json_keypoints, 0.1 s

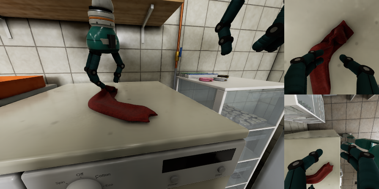R 351 -239 154, 0 0 -100, -100 0 0, 45, tips 0 -32 146, 12 31 147, -12 30 146. L 520 40 66, 22 4 -97, 63 -77 11, 40, tips 0 29 145, 12 -28 147, -12 -28 146. Base. Head -10 18. Camera 190 -16 119, 94 -16 -31, -17 -99 0
{"right": {"points": [351.0, -238.3, 274.2, 383.6, -238.8, 154.2, 318.5, -238.5, 154.2], "thumb": [0.0, -31.8, 145.5], "index": [11.5, 30.6, 146.7], "middle": [-11.5, 30.1, 146.2]}, "left": {"points": [494.1, 35.5, 182.8, 539.4, 17.4, 69.1, 501.4, 63.4, 62.5], "thumb": [0.0, 29.1, 145.4], "index": [11.5, -28.0, 146.6], "middle": [-11.5, -28.2, 146.5]}, "base": [0.0, 0.0, 0.000], "head": [-0.173, 0.313]}

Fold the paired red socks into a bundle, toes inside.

{"right": {"points": [351.8, -238.0, 273.8, 383.9, -238.6, 153.7, 318.9, -238.2, 153.9], "thumb": [0.0, -32.3, 145.5], "index": [11.5, 30.1, 146.7], "middle": [-11.5, 30.2, 146.1]}, "left": {"points": [482.7, 25.7, 183.0, 530.0, 13.0, 69.4, 485.4, 52.2, 62.2], "thumb": [0.0, 28.9, 145.4], "index": [11.5, -27.9, 146.7], "middle": [-11.5, -27.9, 146.4]}, "base": [0.0, -0.1, 0.000]}
